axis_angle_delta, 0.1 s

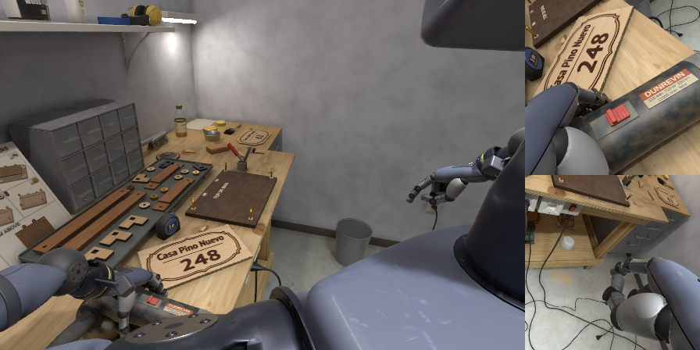R 400 -359 222, 1 1 -100, 95 31 1, 0, tips 33 78 94, 29 109 122, 5 40 64, -10 38 59, -22 37 54. L 428 314 41, -11 -11 -99, -82 57 3, 96, tips 15 12 123, 21 -106 124, 4 -106 125, -13 -107 122, -27 -102 103. Base. Camera -39 209 586, 86 -26 -45, -27 -96 4

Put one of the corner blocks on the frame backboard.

right position: 0.0 0.0 0.0; thumb: 0.0 0.0 0.0; index: 0.0 0.0 0.0; ring: 0.0 0.0 0.0; little: 0.0 0.0 0.0
left position: 0.0 0.0 0.3; thumb: 0.0 0.0 0.0; index: 0.0 0.0 0.0; middle: 0.0 -0.1 0.0; ring: 0.0 0.0 0.0; little: 0.0 -0.2 -0.1
base: 0.0 0.0 0.0
